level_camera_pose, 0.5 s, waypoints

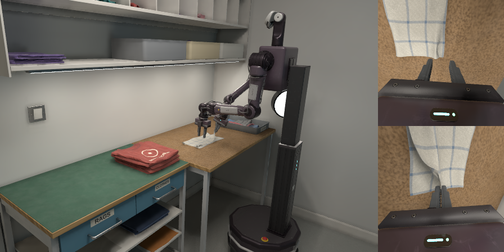R 242 656 2172, -33 93 18, -80 -37 46, 2. L 112 620 1920, -5 100 3, 78 6 -62, 38. Base. Camera 1517, 1 28 96, 100 -3 0
R560664793467593518420463546002 L528655730495600503578506438038 B500500500

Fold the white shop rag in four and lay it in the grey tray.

R563664792467593518420463546042
